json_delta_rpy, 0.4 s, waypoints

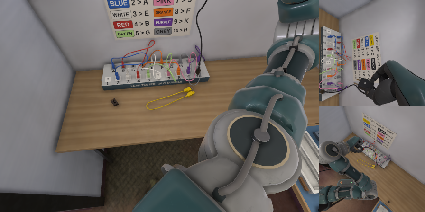R 349 -444 575, 3 -55 -84, 100 4 1, 3, tips 17 35 124, 15 61 125, 6 45 63, -10 43 56, -22 41 51. Base. Head -45 57. Camera 102 -55 696, 38 -38 -84, -71 -71 0

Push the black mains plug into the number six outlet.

{"arm": {"position": {"x": -1.0, "y": -0.3, "z": -0.2}, "rotation": {"roll": -0.1, "pitch": 0.2, "yaw": 0.1}, "grip": 0.00, "thumb": {"thumb_x": 1.0, "thumb_y": 26.0, "thumb_z": -11.0}, "index": {"index_x": 5.2, "index_y": -26.3, "index_z": -11.8}, "middle": {"middle_x": -0.1, "middle_y": -0.1, "middle_z": 0.4}, "ring": {"ring_x": -0.2, "ring_y": -0.1, "ring_z": -0.1}, "little": {"little_x": 0.7, "little_y": -0.9, "little_z": 0.7}}}
